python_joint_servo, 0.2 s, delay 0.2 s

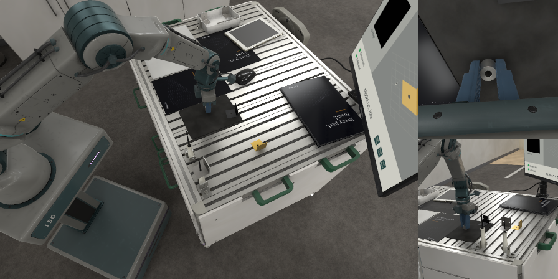R joints -44 60 18 78 -23 46 41, 406 502 20, 0 -1 -100, 50 -87 1, 18. Torso joints 554. Camera 633 -35 723, -20 48 -85, 94 35 -2
arm.servo_j([-0.777, 1.043, 0.318, 1.369, -0.395, 0.798, 0.708])
arm.gripper.move(0.018)
torso.move(0.554)

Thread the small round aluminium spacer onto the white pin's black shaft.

arm.servo_j([-0.761, 0.983, 0.329, 1.400, -0.382, 0.826, 0.697])
arm.gripper.move(0.000)
